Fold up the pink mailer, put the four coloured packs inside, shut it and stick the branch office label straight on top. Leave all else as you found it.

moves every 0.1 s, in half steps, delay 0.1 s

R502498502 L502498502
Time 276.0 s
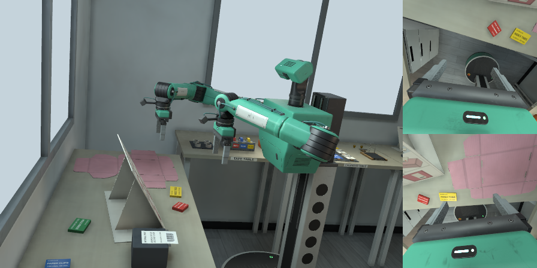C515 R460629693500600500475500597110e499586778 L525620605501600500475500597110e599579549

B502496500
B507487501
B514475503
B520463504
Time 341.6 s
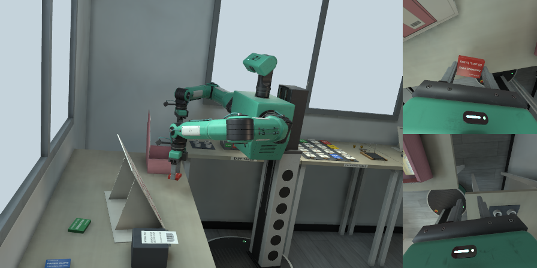C515 R479652813500600500473500596036e525600894 L483668669501600500523500597059e540587597

L477482604500486502500e422484569
L477482606500486500500e426488572
L479484604502488500500e431492575
L477484604502488500500e434494582
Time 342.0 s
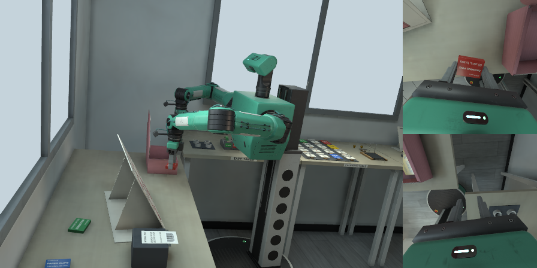C515 R479652813500600500473500596036e525600894 L477664695500600500511500599059e520583616

L477482602502486500500e440494585
L477482602500486500500
L477482602500488502500
L479482604502488502500
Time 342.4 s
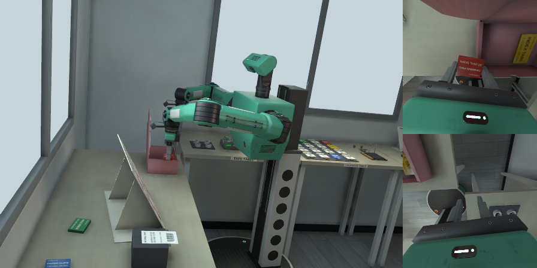C515 R479652813500600500473500596036e525600894 L472661714501600499502501600059e510582630

L479482604502488500500e461496592
L477482602502486500500e464498599
L477482602500486500500e470500598
L479486602500488500500e476504597
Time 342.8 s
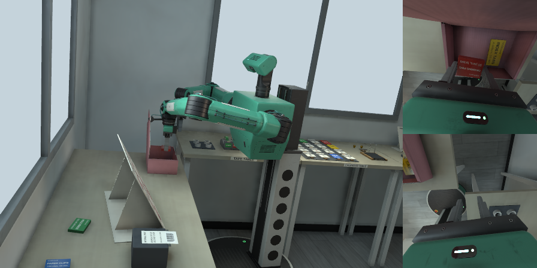C515 R479652813500600500473500596036e525600894 L467658737501600500492500600059e501581650

L481502594502490502500e479516596
L483524582502490502500e485524585
L489556551
L496580520502496500500
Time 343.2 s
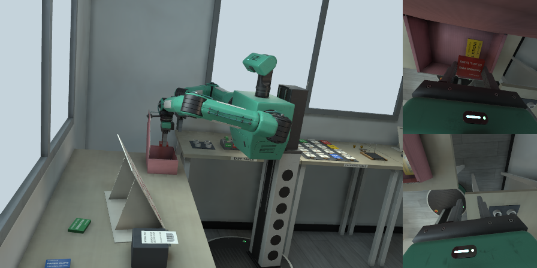C515 R479652814500600500473500596036e525600894 L462660757500600500485500599059e496584671

L500586500
L501578496e496542509
L502560498e498530512
Re500496500 L504536501e498524510
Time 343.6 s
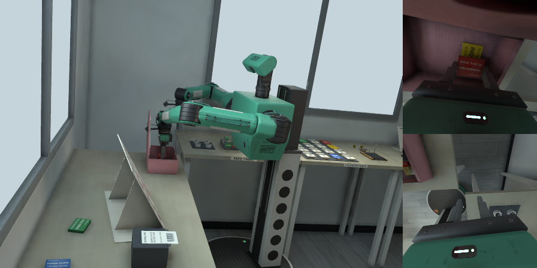C515 R479652813500600500472500596036e525601894 L461680758500600500483500599059e495595675

L504516499
hold
hold
hold
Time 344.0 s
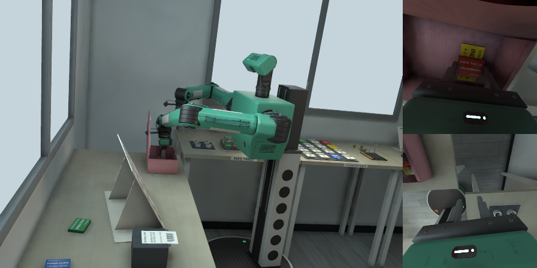C515 R479652813500600500473501596036e525600894 L462682758500600500483500599059e495597675

hold
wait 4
L502498498500500500514
hold
hold
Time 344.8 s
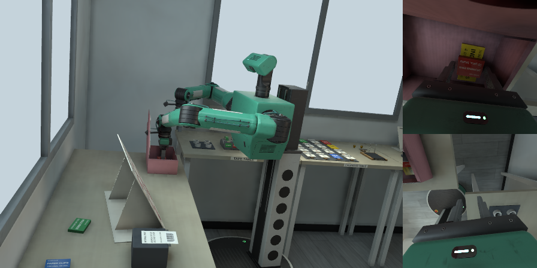C515 R479652813500600500473501596036e525600894 L462682758500600500483500599073e495597675

hold
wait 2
L502474498
L502448498
L502422498
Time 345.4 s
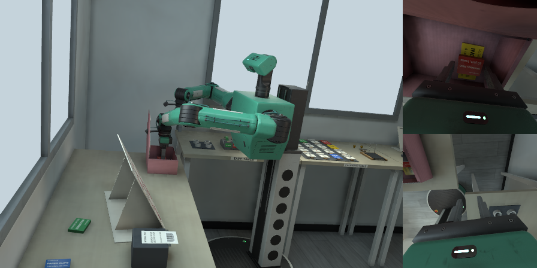C515 R479652813500600500473501596036e525600894 L462677758500600500483500599073e495594674

L505406497e505450495
L511400486e509440483
L518408471
L532436445500498500500
